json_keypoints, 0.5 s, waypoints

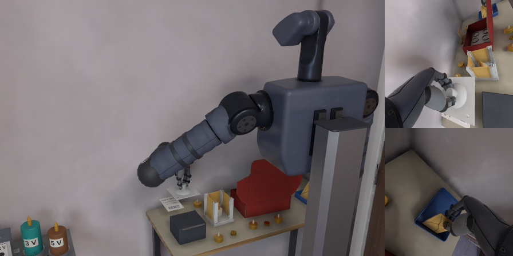R 441 -402 864, -15 39 -91, 7 -91 -40, 1, tips 15 38 124, 24 54 126, 6 54 126, -10 42 56, -22 42 51. L 498 255 956, 0 0 -100, -64 77 0, 19, tips 15 -30 124, 24 -63 125, 6 -64 125, -10 -43 56, -22 -42 51. Camera -878 737 1721, 88 -34 -33, -36 -93 0
{"right": {"points": [459.5, -448.8, 972.7, 440.3, -392.4, 868.0, 441.8, -411.6, 859.5], "thumb": [15.1, 38.0, 124.3], "index": [24.0, 54.0, 125.9], "middle": [6.1, 54.1, 125.5], "ring": [-10.1, 42.5, 56.1], "little": [-21.9, 41.7, 50.8]}, "left": {"points": [498.4, 254.8, 1075.5, 486.0, 269.7, 955.5, 510.9, 239.7, 955.6], "thumb": [15.1, -29.5, 124.3], "index": [24.5, -63.3, 125.0], "middle": [5.8, -63.8, 125.4], "ring": [-10.0, -42.9, 56.2], "little": [-21.8, -41.7, 51.1]}}

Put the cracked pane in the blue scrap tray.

{"right": {"points": [445.5, -468.0, 938.1, 441.0, -404.8, 833.2, 444.6, -451.4, 816.7], "thumb": [15.0, 24.8, 124.3], "index": [23.4, 68.7, 125.8], "middle": [6.2, 69.7, 125.5], "ring": [-10.0, 41.2, 63.3], "little": [-20.9, 39.1, 57.7]}, "left": {"points": [498.1, 254.7, 1076.0, 490.4, 264.0, 956.0, 506.0, 245.2, 956.1], "thumb": [16.5, -39.6, 121.9], "index": [23.5, -57.6, 123.2], "middle": [6.5, -60.0, 123.9], "ring": [-10.1, -43.2, 56.1], "little": [-21.2, -40.8, 51.8]}}
